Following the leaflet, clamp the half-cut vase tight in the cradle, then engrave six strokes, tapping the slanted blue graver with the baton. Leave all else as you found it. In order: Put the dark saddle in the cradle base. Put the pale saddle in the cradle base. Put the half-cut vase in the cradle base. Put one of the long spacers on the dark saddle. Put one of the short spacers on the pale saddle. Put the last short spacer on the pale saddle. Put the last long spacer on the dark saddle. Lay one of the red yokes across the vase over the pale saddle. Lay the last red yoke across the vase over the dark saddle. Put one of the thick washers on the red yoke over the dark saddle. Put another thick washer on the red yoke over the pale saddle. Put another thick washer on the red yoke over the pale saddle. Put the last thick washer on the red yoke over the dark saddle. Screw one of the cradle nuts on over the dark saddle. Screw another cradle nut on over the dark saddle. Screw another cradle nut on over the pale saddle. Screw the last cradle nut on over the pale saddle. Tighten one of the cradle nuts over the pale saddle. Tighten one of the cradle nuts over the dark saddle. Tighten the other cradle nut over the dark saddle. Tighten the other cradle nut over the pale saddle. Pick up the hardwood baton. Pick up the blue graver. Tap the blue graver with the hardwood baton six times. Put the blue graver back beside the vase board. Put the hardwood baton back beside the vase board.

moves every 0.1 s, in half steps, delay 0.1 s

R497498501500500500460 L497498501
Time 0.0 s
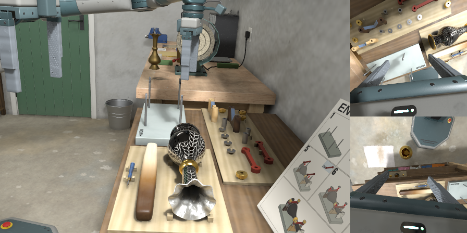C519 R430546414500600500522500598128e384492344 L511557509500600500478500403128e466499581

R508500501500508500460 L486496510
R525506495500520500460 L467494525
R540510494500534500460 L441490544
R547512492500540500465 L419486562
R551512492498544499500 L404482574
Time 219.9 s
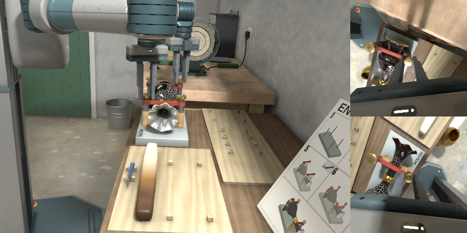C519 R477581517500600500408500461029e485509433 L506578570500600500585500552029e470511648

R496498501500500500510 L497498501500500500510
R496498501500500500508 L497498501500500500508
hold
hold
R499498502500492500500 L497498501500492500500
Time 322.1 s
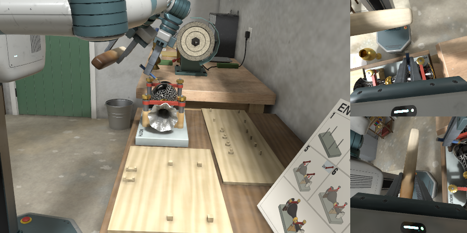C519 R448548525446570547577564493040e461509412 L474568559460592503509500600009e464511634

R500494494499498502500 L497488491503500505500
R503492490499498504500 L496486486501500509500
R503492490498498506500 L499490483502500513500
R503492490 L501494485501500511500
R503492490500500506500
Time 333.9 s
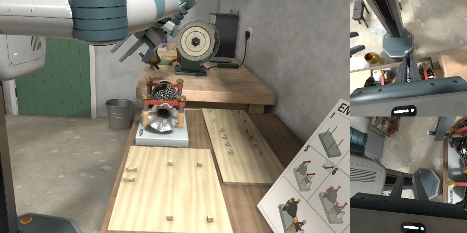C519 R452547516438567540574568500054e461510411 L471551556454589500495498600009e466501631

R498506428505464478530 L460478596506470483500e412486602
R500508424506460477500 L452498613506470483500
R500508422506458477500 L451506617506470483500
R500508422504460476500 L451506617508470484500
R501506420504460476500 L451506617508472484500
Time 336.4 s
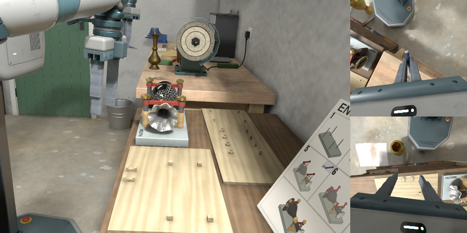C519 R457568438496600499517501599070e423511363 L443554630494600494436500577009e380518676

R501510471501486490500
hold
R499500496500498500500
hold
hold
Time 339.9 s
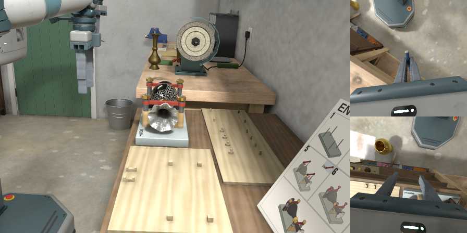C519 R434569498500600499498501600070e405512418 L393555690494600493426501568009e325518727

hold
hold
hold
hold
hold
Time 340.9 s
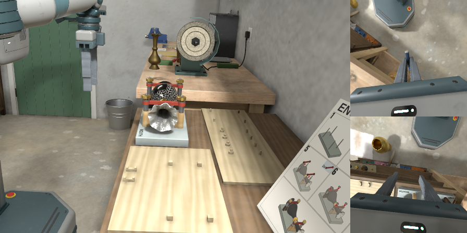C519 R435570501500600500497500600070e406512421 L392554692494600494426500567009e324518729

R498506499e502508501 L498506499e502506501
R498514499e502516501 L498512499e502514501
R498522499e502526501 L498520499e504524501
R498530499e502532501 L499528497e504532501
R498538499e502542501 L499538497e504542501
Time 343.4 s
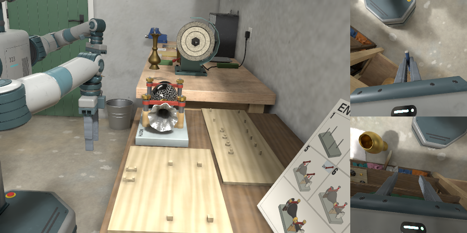C519 R435621501500600500497500600070e406563421 L392606692494600494426500567009e323568729

R498558499e502558501 L499554497e502558501
R498550499e502552501 L499548497e504552501
R498552499e500554500 L498552499e502552501
R498552499e500556500 L498552499e502554501
R498554499e500556500 L498554499e502556501
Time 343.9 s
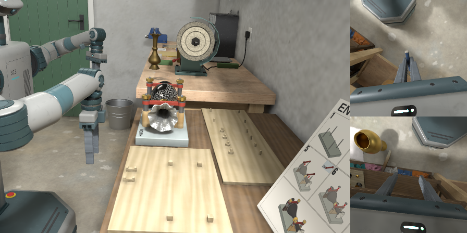C519 R434635501500600500497500600070e406575421 L392619692494600494426500567009e323580729

R499554497e500556500 L499554497e502556501
R499554497e500556500 L499552497e502554501
R499552497e500552500 L498548499e502550501
R500550500e502552501 L498548499e502550501
R498552499e502554501 L498550499e502552501
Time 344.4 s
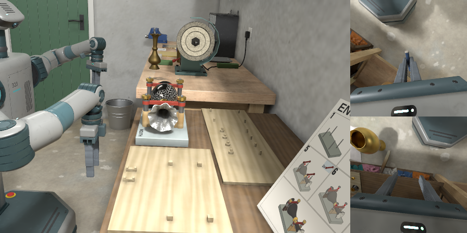C519 R435645500500600500497500600070e406587421 L392630692494600494426500567009e323591729

R498552499e502556501 L499552497e504554501
R498554499e500556500 L499554497e504556501
R498554499e502556501 L498552499e504556501
R498550499e502554501 L498548499e504556501
R498542499e502550501 L498540499e508554501
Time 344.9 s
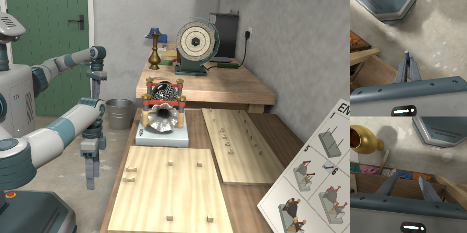C519 R434657501500600500497500600070e407599421 L392641692494600494426500567009e323603729

R501532498e502540501 L498532499e508544501
R501524498e502530501 L498524499e506530500
R498516499 L498516499e502518501
R498510499
hold
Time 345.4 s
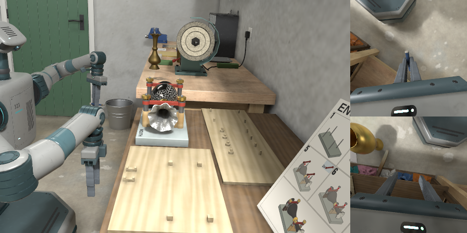C519 R435662501500600500497500600070e407605421 L392647692494600494426500567009e324610729

hold
R499504497
R499522489498502499500
R501544477497504497500
R504574461493506496500
R506596449490508492500
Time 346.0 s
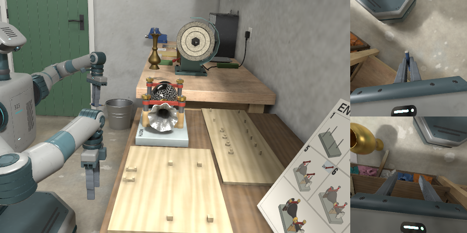C519 R435669497501600498499502600070e405608420 L392647692494600494426500567009e324610729

R508612444490510492500
R509618442488512492500e469548479
R509618442488512492500
R509618440488510492500
R507618439488510492500
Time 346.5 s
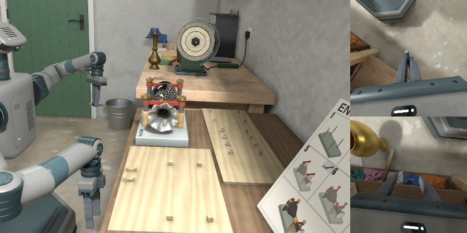C519 R437691487505599490507510599070e398619416 L392647692494600494426500567009e324610729

R509618440488510492500
R509618442488512492500
R509618440488512492500
R509616440488510492500
R509616440488510492500
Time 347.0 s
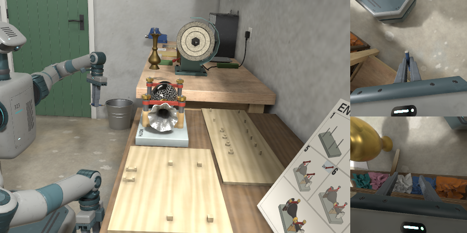C519 R439717474508598480515518597070e394630415 L392647692494600494426500567009e324610729

R510608442490510492500e490540505
R512600443490508492500e494534506
R515586448492506493500
R514578452494506494500
R513574454
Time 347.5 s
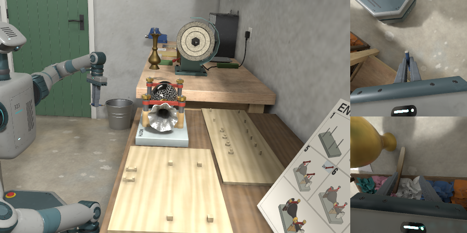C519 R442739462511595472522525594070e392638417 L392647692494600494426500567009e324610729

R516572452497504497500
R518570451495504496500
R518570451495504496500
R520570452495504496500
R518570451
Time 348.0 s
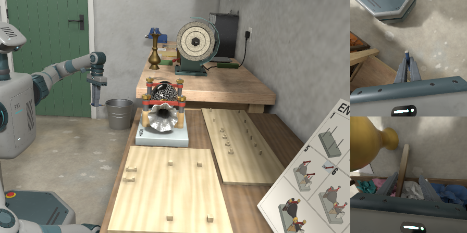C519 R446757450512594468526528592070e392644419 L392647692494600494426500567009e324610729

R518568451495504496500
R518568451496504494500
R519566454496504494500
R517562453
R514552463497502497500
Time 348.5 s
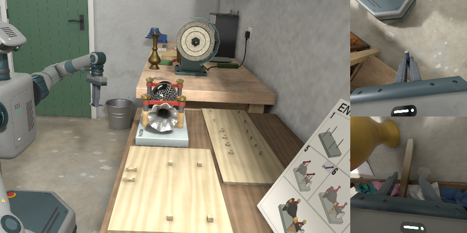C519 R450772440513593465530530591070e393652423 L392647692494600494426500567009e324610729

R511538472
R507522485
hold
R501502498
hold
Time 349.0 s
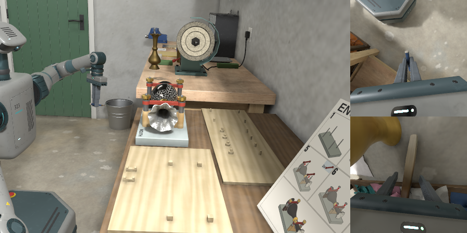C519 R451777436514592464531530590070e393655426 L392647692494600494426500567009e324610729

hold
hold
hold
R501498503
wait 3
R504514493500500500492
R507530485
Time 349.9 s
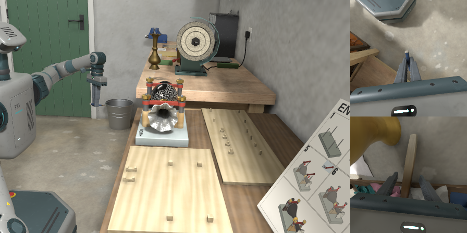C519 R452778436514592464531530590062e394655426 L392647692494600494426500567009e324610729

R509546480
R510554476
R513556475
R513556475
R511550480
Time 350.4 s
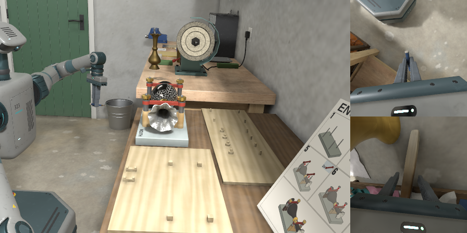C519 R454789431513592464530531590062e395662432 L392647692494600494426500567009e324610729

R508540484
R504532487
R504524489
R502516492498502499500
hold
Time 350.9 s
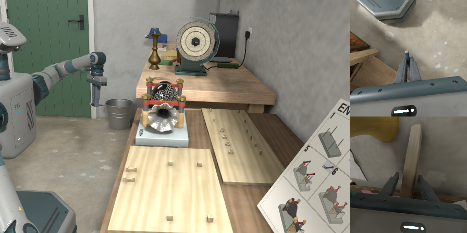C519 R455796428513592464531531590062e396667438 L392647692494600494426500567009e324610729

hold
R500498500500500500460
R500498500500500500460
R500498500501500498460
R500498500501500498490
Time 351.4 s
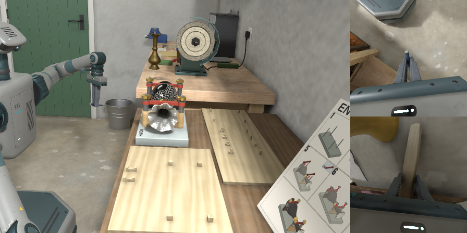C519 R455797428513592463531531590042e396667438 L392647692494600494426500567009e324610729

R500498500501500498490
R500498500500500500490
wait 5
R500482506
R499468515
R496454524
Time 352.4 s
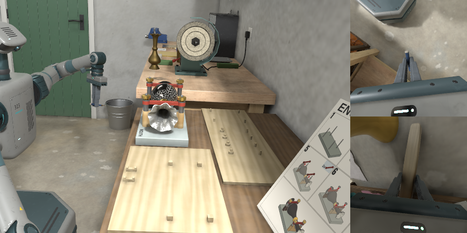C519 R455795429514592464531531590042e396666437 L392647692494600494426500567009e324610729

R491450533
R488456532
R488466530
R492478516
hold
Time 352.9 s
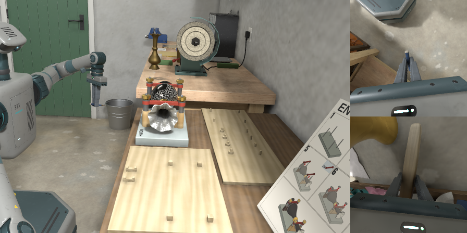C519 R453787435514592464531531590042e396661432 L392647692494600494426500567009e324610729

hold
hold
R490492518503502499500
R480484536504506499500
R468476553504510499500
R461472561506512500500
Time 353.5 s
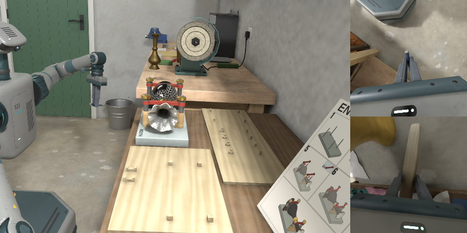C519 R451785439513593465533529590042e395660430 L392647692494600494426500567009e324610729

R457472566506512500500
R457472568506512502500
R457468568508512502500
R454466565508516502500
R446460562512524502500
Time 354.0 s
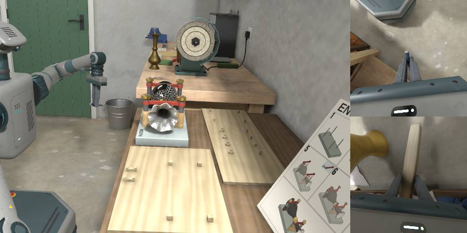C519 R442779453509594468541526588042e393659428 L392647692494600494426500567009e324610729

R438454562516532501500
R434448560520536502500
R430446559522538503500
R433444556524540504500e473476468
R438440555522540503500
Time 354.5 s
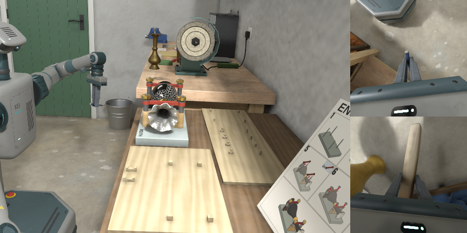C519 R427768468500598481564514576042e387655422 L392647692494600494426500567009e324610729

R447428552522540503500
R454414550522538505500
R469396544520538504500
R480382542520536504500
R489372539520536502500
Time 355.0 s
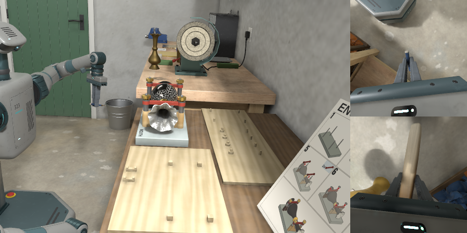C519 R419752478495600496581506558042e381647414 L392647692494600494426500567009e324610729

R493368535520534502500
R497366535520534502500
R495366534520534504500
R497366528518532504500e485440474
R496366524514528502500e487442477
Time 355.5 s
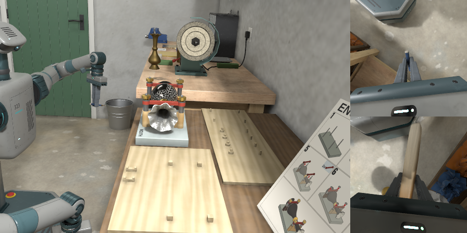C519 R417724485494599512594501535042e376635407 L392647692494600494426500567009e324610729

R499364516510520501500e490442480
R499364510508514501500e490446484
R501364504506510500500e494446487
R499364502506508502500e496446488
R499366502506508502500
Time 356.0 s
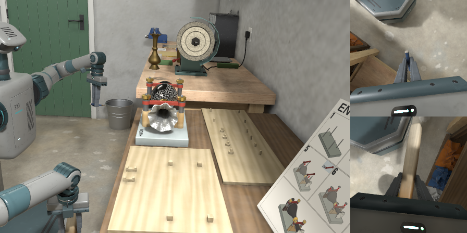C519 R417695488496598520598500522042e374623403 L392647692494600494426500567009e324610729

R499370502504508501500
R500384500504506499500
R500400500504504501500
R500424500502504501500
R502444501502504501500
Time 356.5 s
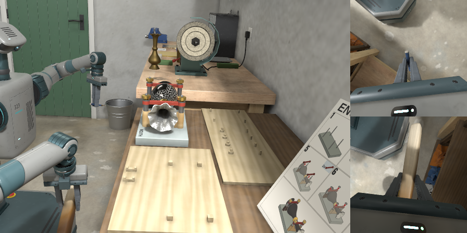C519 R417669488496597523599500517042e374615402 L392647692494600494426500567009e324610729

R499468502
R500484500
hold
hold
hold
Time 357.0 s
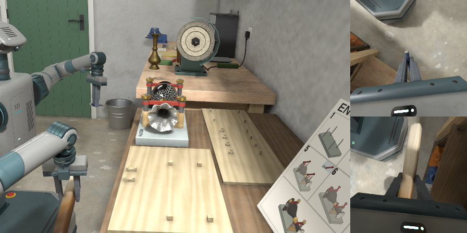C519 R417665489496597524599500515042e374614402 L392647692494600494426500567009e324610729

R498496499
R498490499e502488501 L498492499e502494501
R498482499e502482501 L498484499e502486501
R498474499e502474501 L500474500e502476501
R498466499e502468501 L500466500e503468499
R499458497e502458501 L498458499e501460498
R501450498e502454501 L498452499e502454501
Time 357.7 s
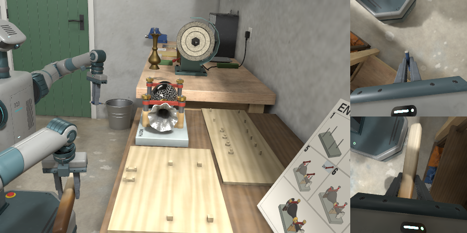C519 R417661489496597524599500515042e374608402 L392643692494600494426500567009e324605729

R501442498e504454501 L498444499e506454500
R498442499e504454501 L498444499e506452500
R498446499e504454501 L500446500e506454500
R497456501e502458501 L498458499e502458501
R498458499e502460501 L498460499e501460498
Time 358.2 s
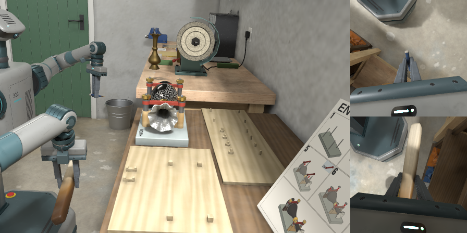C519 R417649489496597524599500515042e374598402 L392631692494600494426500567009e325595729

R498454499e502456501 L498454499e501456498
R498448499e502450501 L498448499e503450499
R500444500e504448501 L498446499e502448501
R500450500e504454501 L498452499e503454499
R500448500e502454501 L498452499e502452501
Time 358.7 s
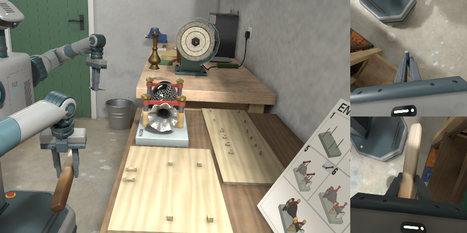C519 R417639489496597524599500515042e375588402 L392621692494600494426500567009e324585729

R498446499e502450501 L498448499e502448501
R498452499e502452501 L498454499e500452500
R498458499e502458501 L498458499e503458499
R498458499e502458501 L500458500e503458499
R498452499e502454501 L500452500e503452499
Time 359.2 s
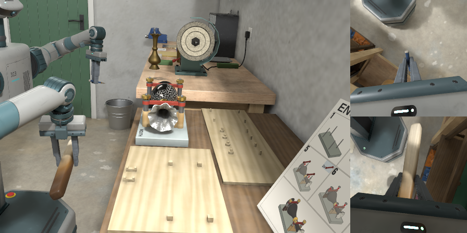C519 R417630489496597524599500515042e375578402 L392612692494600494426500567009e324576729

R498444499e502450501 L498446499e502448501
R498448499e502450501 L498448499e502450501
R499452497e502454501 L498454499e501454498
R498450499e502454501 L498452499e502454501
R498450499e502454501 L498452499e502454501
